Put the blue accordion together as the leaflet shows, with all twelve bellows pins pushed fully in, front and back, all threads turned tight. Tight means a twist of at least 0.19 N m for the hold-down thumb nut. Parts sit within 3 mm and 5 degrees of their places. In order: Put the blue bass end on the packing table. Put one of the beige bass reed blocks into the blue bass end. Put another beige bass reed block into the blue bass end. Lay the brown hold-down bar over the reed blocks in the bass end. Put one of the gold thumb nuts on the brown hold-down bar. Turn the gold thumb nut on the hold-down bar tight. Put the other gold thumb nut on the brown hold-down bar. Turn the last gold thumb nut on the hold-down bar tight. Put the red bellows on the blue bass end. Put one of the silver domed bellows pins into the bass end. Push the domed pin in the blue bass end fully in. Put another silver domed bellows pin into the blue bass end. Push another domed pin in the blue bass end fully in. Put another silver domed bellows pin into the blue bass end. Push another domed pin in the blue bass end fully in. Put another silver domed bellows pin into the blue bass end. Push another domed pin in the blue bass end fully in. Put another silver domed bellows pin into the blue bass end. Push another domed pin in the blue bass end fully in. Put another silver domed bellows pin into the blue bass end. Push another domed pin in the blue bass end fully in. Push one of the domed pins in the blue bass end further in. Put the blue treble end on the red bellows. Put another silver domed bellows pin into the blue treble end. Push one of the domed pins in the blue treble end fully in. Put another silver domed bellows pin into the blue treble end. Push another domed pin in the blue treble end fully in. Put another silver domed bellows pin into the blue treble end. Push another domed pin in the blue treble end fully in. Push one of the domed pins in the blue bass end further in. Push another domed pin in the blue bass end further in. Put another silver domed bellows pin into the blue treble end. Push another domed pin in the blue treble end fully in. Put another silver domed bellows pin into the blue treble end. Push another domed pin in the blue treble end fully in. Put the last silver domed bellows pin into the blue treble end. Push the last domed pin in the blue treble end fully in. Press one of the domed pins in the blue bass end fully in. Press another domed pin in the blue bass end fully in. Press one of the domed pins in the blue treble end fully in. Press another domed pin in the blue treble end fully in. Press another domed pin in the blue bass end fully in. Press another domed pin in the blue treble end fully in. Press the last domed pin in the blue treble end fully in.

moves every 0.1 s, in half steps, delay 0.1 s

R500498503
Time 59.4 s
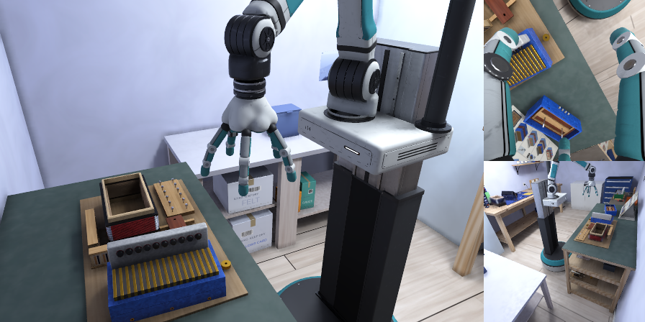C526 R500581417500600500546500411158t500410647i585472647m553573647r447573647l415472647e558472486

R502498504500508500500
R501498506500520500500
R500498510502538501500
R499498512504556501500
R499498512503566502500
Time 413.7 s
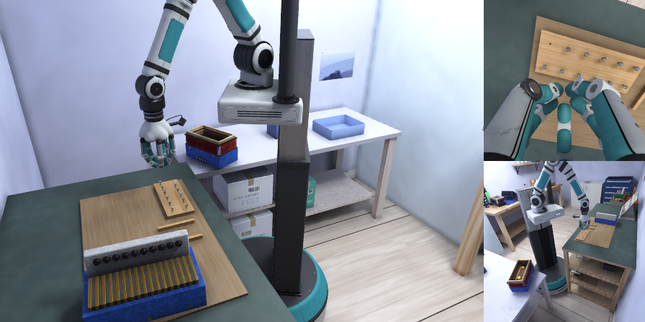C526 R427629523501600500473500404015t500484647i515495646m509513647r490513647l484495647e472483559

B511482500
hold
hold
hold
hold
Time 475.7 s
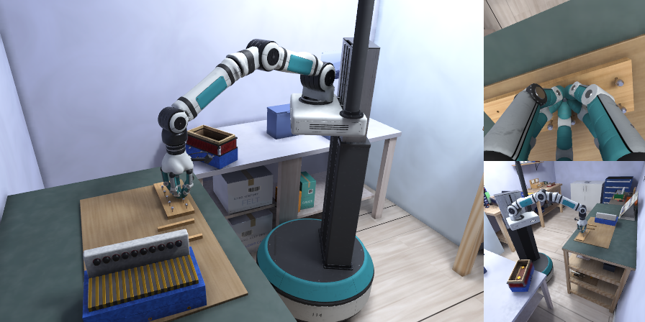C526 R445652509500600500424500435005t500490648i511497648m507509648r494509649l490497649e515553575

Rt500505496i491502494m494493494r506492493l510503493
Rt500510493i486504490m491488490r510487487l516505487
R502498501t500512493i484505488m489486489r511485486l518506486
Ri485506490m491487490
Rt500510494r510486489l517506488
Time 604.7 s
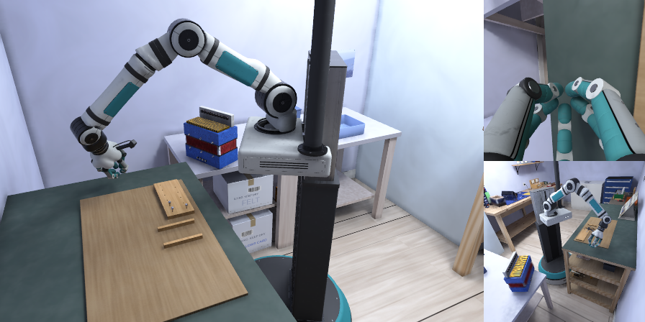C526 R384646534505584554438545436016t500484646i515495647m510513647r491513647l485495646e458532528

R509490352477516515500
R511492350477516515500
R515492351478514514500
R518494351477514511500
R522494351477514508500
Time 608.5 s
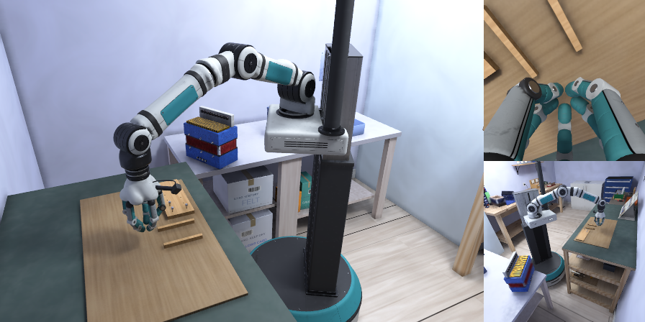C526 R433645463500600500411500454016t500484646i515495647m510513647r491513647l485495646e498550536

B474441499
B476446499
B479453500
B483460500
B486468500
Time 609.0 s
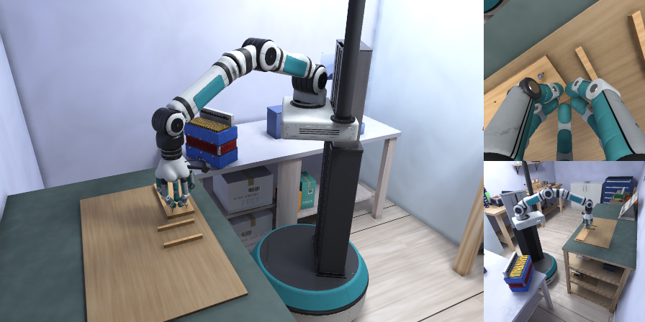C526 R449645489500600500411500454016t500484646i515495647m510513647r491513647l485495646e513550561

B490477500
B494487500
hold
hold
hold
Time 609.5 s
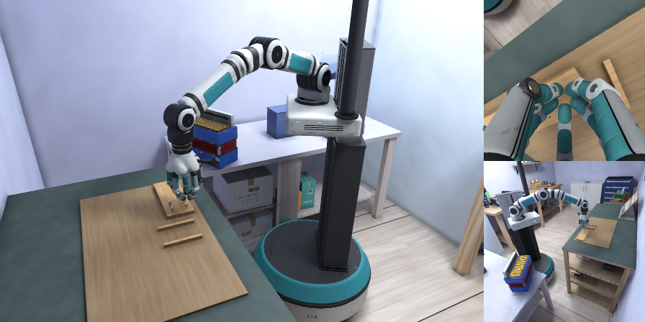C526 R452645495500600501411500454016t500484646i515495647m510513647r491513647l485495646e517550567

hold
hold
hold
hold
R502500497
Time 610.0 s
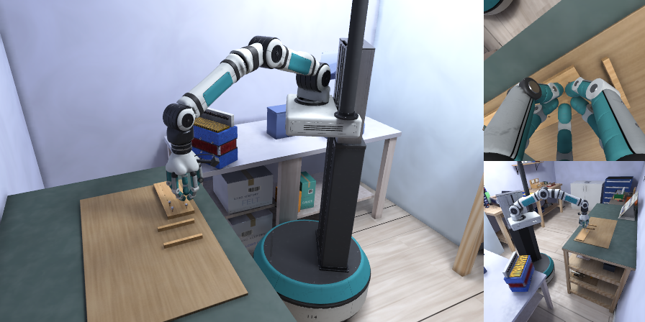C526 R452645495500600500411500454016t500484646i515495647m510513647r491513647l485495646e517550567

R502504494
R502508494
R502512494
R502516497
R503520500
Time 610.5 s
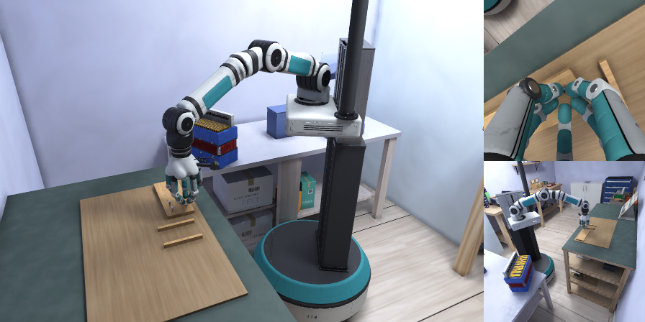C526 R452648493500600501411501454016t500484646i515495647m510513647r491513647l485495646e516553566

R502518501
R503514502
R502508504
R503504502
hold
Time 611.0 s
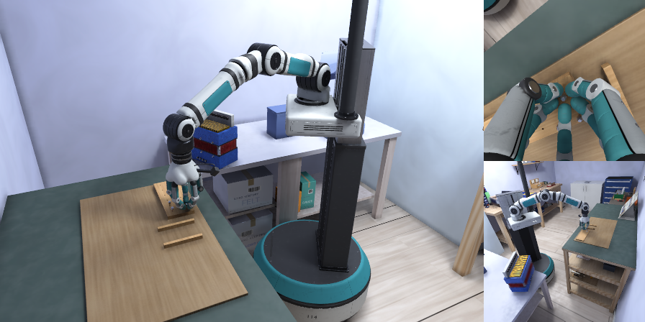C526 R452652493500600500411500454016t500484646i515495647m510513647r491513647l485495646e516555565

hold
hold
Rt500503500i497502500m497497500r502497500l503501500
R500496503t500505500i495502500m496495500r502496500l504501500
Rr503496500
Rt500505500i495502500m496495499r503495500l505502500
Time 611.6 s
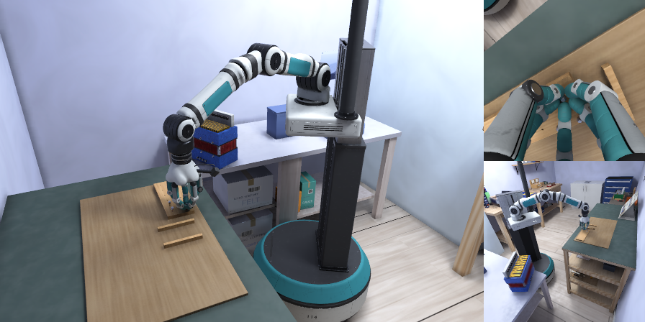C526 R452652493500600500411500454009t500488647i512496647m507510647r492510647l487496647e516555565

Rt500505500i494502500m496494501r503496500l505502500
Rt500506500i494502500m495493502r504495500l505502500
Rt500501499i492503501m498496500r501499499l502500499
Rt500505496i493503495m494491492r505493494l507502495
Rt500509493i487504489m490486487r509488490l513504491
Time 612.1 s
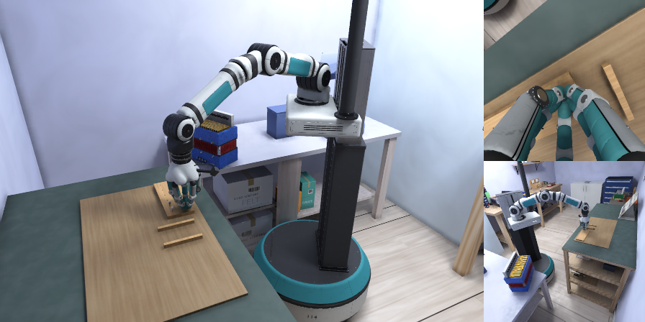C526 R452652493500600500411500454004t500489648i509497651m505508650r494509648l490496647e516555565

Rm491488489r508489492l512504492
Rt500509496r507490494l511504494
Ri488504492l510504494
Ri488503493
Rr507490493
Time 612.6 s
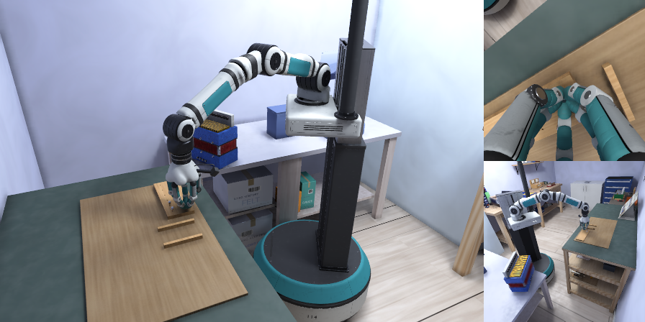C526 R452652493500600500411500454003t500490647i509497647m505508648r494508647l490497647e516555565

hold
R503492502
R502480501
R502456501
R503432502
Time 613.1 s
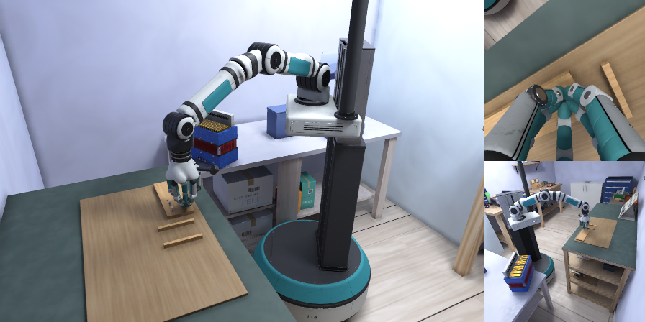C526 R452648493500600500411500454003t500490647i509497647m505508648r494508647l490497647e516553566

R503420502
R503426502
R503448502
R502474504
hold
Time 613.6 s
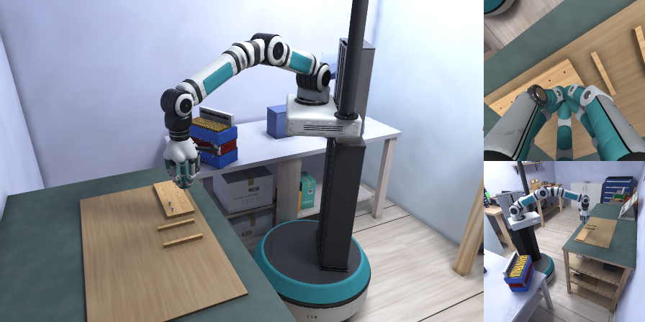C526 R452633493500600500411500454003t500490647i509497647m505508648r494508647l490497647e518547568

R502498501
hold
R503498502
Rt500509494i489503493r506490493 B497499500
B490495500
